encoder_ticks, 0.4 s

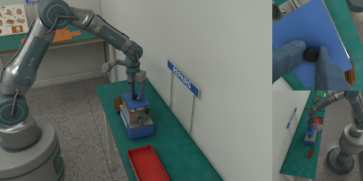R joints -20 30 101 1 49 -36, 542 189 182, -1 2 -100, -82 58 2, 22. Torso joints 195. Base. Camera 438 -901 898, 9 84 -53, 99 -13 -3
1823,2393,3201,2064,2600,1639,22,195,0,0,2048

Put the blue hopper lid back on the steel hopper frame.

1825,2395,3221,2063,2581,1637,12,195,0,0,2048
